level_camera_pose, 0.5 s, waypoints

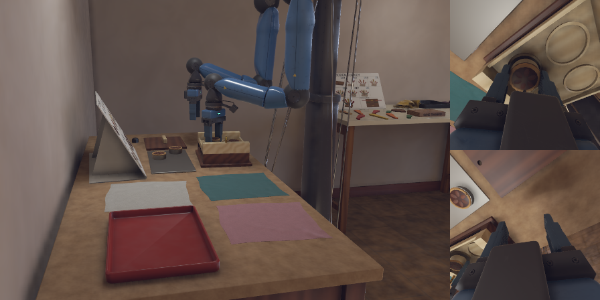R -134 320 1932, 0 100 0, 17 0 99, 66. L -42 370 1661, 0 100 0, 59 0 80, 52. Base. Camera 460, 0 24 97, 100 -1 0
R467580733500600500517500599066 L490593665500600500559500580052 B500500500

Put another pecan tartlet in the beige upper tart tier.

L490594665500600500559500580051
